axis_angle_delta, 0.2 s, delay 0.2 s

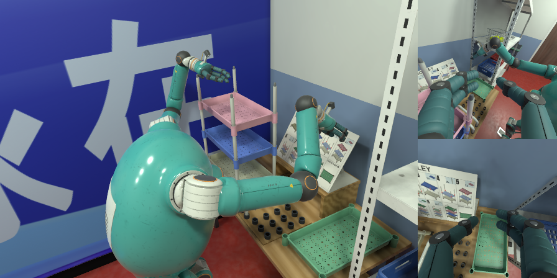R 681 -12 1063, 68 6 -73, 26 -95 16, 31, tips 0 -25 145, 12 23 146, -12 24 147. L 344 315 1274, 51 -81 -30, -81 -57 15, 31, tips 0 24 145, 12 -24 146, -12 -23 146. Base. Camera -77 -849 1660, 24 85 -48, 94 -32 -10

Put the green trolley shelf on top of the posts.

right position: -0.4 -0.1 -1.8; rotation: -0.15 -0.14 -0.98 2.8; gripper: 3.1; thumb: 0.0 0.0 0.0; index: 0.0 0.0 -0.1; middle: 0.0 0.0 0.0
left position: 0.4 -2.4 2.7; rotation: -0.73 0.41 -0.54 7.6; gripper: 3.1; thumb: 0.0 0.0 0.0; index: 0.0 0.0 0.0; middle: 0.0 0.0 0.0
base: 0.0 0.0 0.0
